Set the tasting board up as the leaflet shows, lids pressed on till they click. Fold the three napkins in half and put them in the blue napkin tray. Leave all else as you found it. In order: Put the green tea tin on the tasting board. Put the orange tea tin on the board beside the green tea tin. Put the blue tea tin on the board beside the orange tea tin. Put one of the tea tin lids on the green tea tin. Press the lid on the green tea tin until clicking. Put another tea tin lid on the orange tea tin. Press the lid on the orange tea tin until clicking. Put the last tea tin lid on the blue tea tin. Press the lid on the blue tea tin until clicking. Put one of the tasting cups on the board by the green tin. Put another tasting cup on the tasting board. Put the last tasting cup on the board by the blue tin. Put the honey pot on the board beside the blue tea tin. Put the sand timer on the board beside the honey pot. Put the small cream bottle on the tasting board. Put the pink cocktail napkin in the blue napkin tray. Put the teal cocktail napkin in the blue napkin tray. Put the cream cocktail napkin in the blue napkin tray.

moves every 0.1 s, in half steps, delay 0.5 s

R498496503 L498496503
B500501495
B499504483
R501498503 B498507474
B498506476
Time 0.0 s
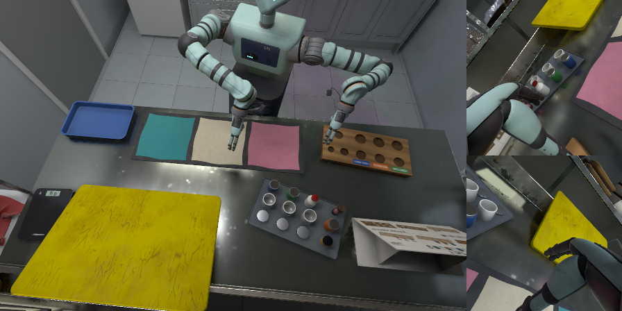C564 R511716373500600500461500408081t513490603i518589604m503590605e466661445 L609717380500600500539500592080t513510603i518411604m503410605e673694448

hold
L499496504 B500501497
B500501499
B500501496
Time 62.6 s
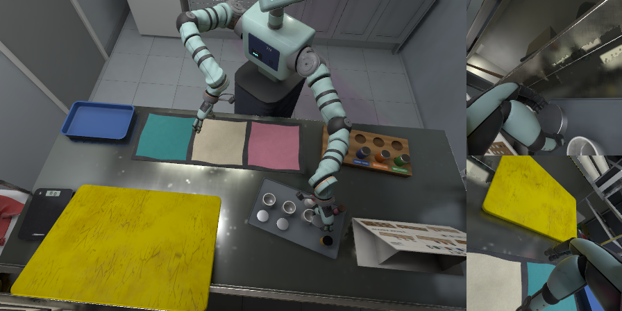C564 R479716392500600500431500428081t513490603i518589604m503590605e462660476 L592731293500600499459501591043t513490604i518434605m503434605e623701380

L566494559504500501500
Re501502496 L570496557e556512552
L571498555e552544552
L576498551e545548552
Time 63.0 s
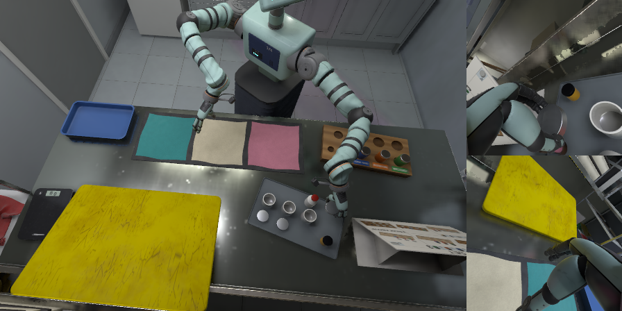C564 R479716392500600500431500428081t513490603i518589604m503590605e462660476 L607730305500600499459501591043t512490604i518434605m503434605e642692390

L580498546e539546553
L581496545t503478496i499514497e535538555
L581500545e531534554
L581500545
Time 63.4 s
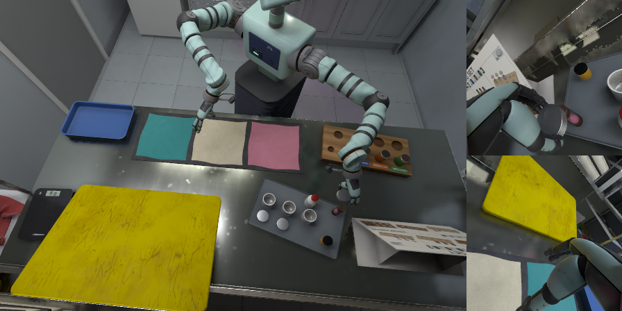C564 R479716392500600500431500428081t513490603i518589604m503590605e462660476 L621730317500600500460500591043t512490604i518434605m503434605e655694402

L579502543
L578500542
L578500542
L578500542
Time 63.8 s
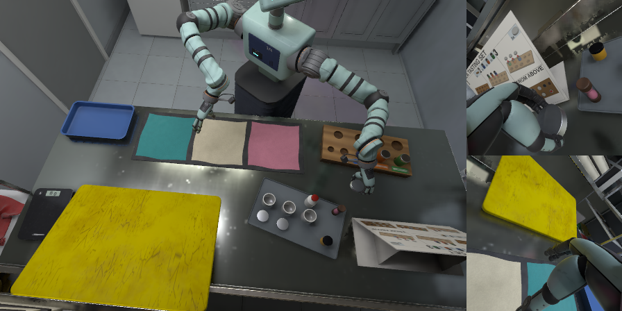C564 R479716392500600500431500428081t513490603i518589604m503590605e462661476 L638730327500600500460499591043t512490604i517434605m503434605e663703415

L578500542
L578498542
L576498541
L575500543t501478497i500514498
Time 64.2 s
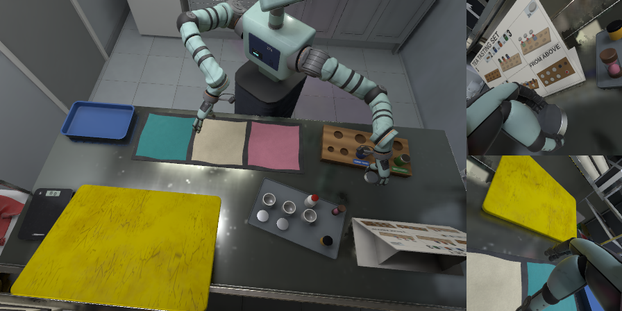C564 R479716392500600500431500428081t513490603i518589604m503590605e462661476 L655730336500600501459499591043t513490604i517434605m503434605e668709426

L576500544
L578498542
L576498541
L576500541e499510519
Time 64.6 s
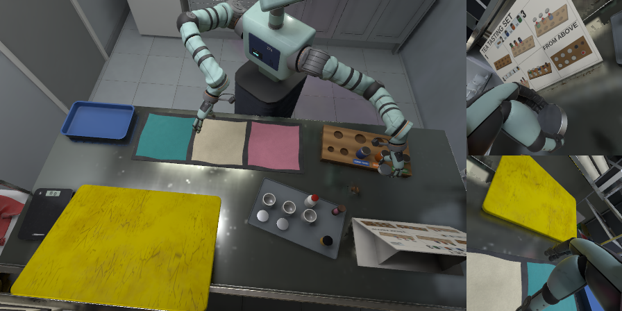C564 R479716392500600500431500428081t513490603i518589604m503590605e462661476 L672731344500600501459499591043t513490604i517434605m503434605e670712436

L576500541
L568506538
L557514533
L536528522
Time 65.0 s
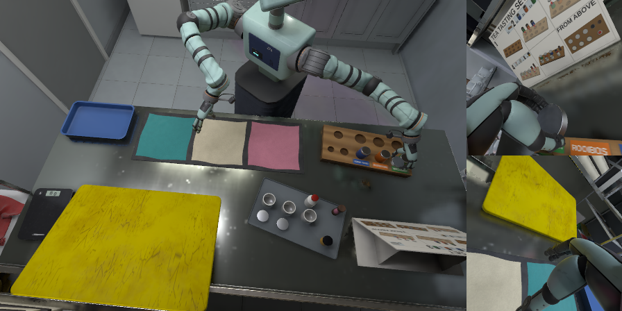C564 R479716392500600500431500428081t513490603i518589604m503590605e462661476 L689731353500600501459499591043t513490605i518434605m503434605e671713443

L515538510
L502534504
L501524503
L501510503
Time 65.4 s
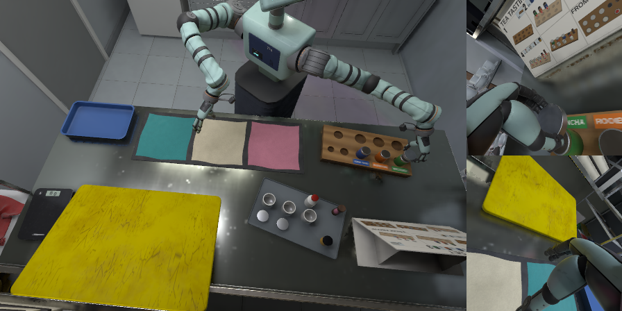C564 R479716392500600500431500428081t513490603i518589604m503590605e462661476 L705733361500600501459499591043t512490605i518434605m503434605e671715447

L498500503
hold
hold
hold
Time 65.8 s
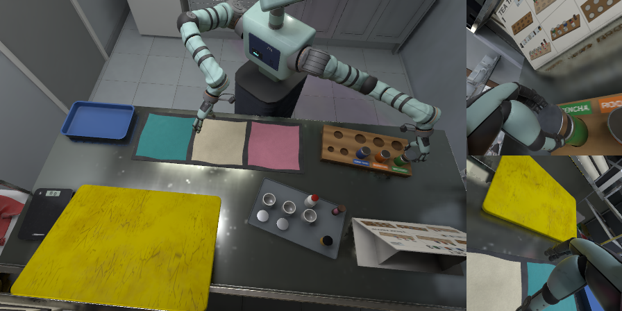C564 R479716392500600500431500428081t513490603i518589604m503590605e462661476 L708741363500600501459499591043t512490605i518434605m503434605e670719447

hold
L500496500
hold
hold
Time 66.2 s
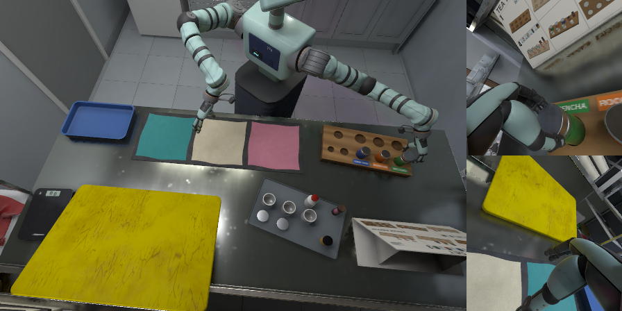C564 R479716392500600500431500428081t513490603i518589604m503590605e462661476 L708742363500600501459499591043t512490605i518434605m503434605e670719448

hold
L501498503497500501500
L501502503
L501504503t500478496m501508498
L501504503
L499502504
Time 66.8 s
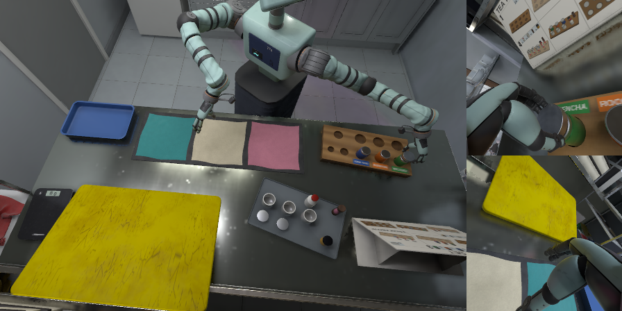C564 R479716392500600500431500428081t513490603i518589604m503590605e462661476 L708742363500600501459499591043t512490605i518434605m503434605e670719447

L499502504
L501504503
L501504503
L501502503
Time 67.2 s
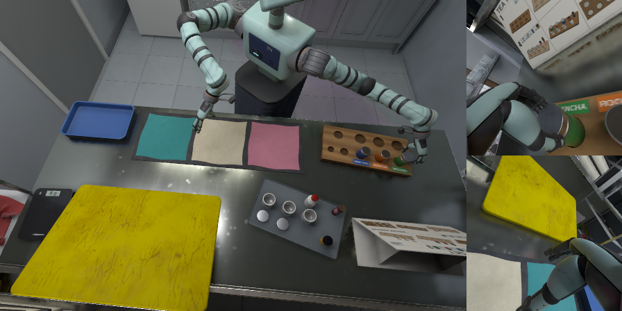C564 R479716392500600500431500428081t513490603i518589604m503590605e462661476 L709743363500600500459500591043t511490605i518434605m503434605e669720447

L501502503
L499502502t503478496
L498502503
L499502504
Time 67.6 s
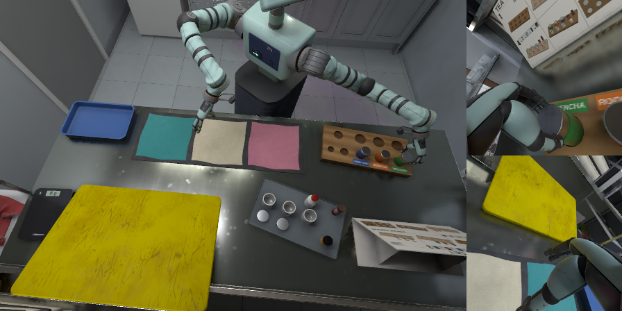C564 R479716392500600500431500428081t513490603i518589604m503590605e462661476 L709745363500600500459500591043t511490605i518434605m504434605e669721448

L501502503
L501502503
hold
L501502503
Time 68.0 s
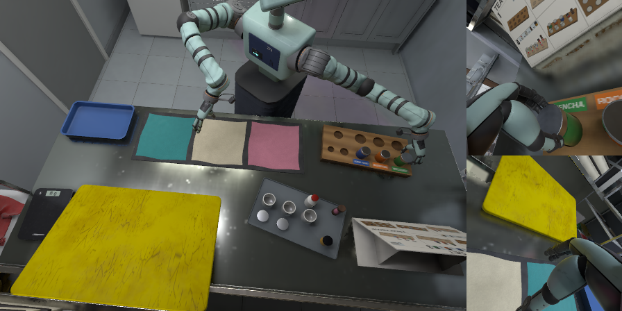C564 R479716392500600500431500428081t513490603i518589604m503590605e462661476 L708746363500600500459500591043t512490605i518434605m504434605e669721448

hold
L501496503
hold
hold
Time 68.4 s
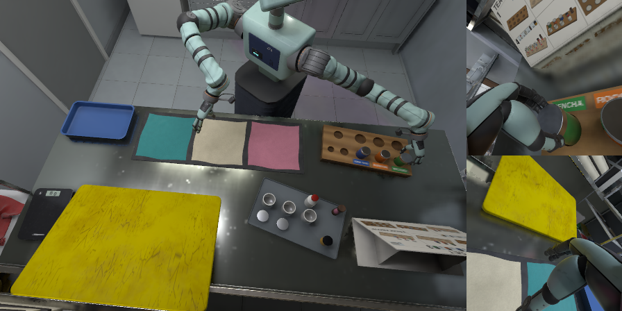C564 R478716392500600500431500428081t513490603i518589604m503590605e462661476 L709747363500600500459500591043t512490605i518434605m504434605e668722448

hold
hold
hold
L499500502t503473494i499518496m500510498
L499504502t504461487i499526493m500514496
